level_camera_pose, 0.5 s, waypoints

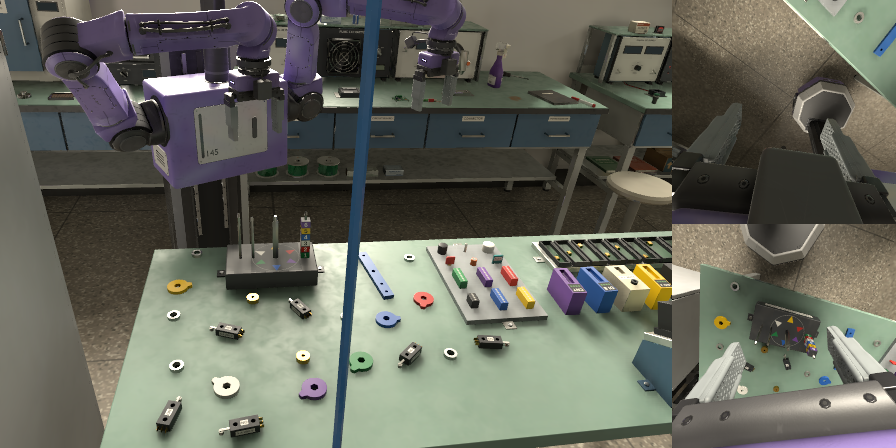R -151 389 1047, 0 100 0, 82 0 57, 94. L 262 374 1264, 0 100 0, -82 0 -58, 94. Base. Camera 698, 3 51 86, 100 -5 0
R462597512500600500582500557094 L566593566500600500418500442094 B500500500

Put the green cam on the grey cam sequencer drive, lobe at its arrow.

L565593566 B512501631
